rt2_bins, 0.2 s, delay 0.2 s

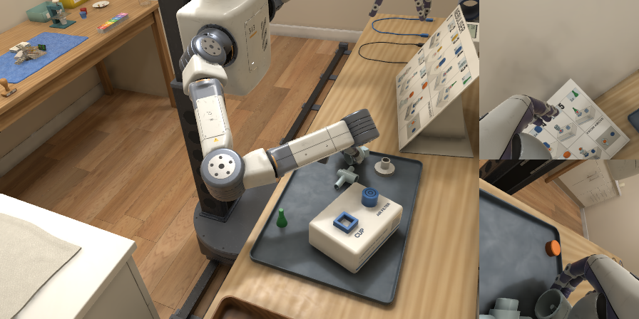R 463 -168 37, 28 31 -91, -75 67 0, 36, tips 15 19 124, 24 70 125, 7 70 125, -10 40 58, -21 40 53. L 513 -3 371, 0 0 -100, -100 0 0, 96, tips 15 12 123, 21 -106 124, 4 -106 125, -13 -107 122, -28 -104 102. Camera 616 -1060 796, -38 66 -65, 90 41 -10

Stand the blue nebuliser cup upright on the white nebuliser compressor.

0 129 120 147 116 141 93 197 128 128 128 128 128 128 128 128 128 128 128 128 128 128 128 128 128 128 128 128 128 0 128 128 128 128 128 128 128 128 128 128 128 128 128 128 128
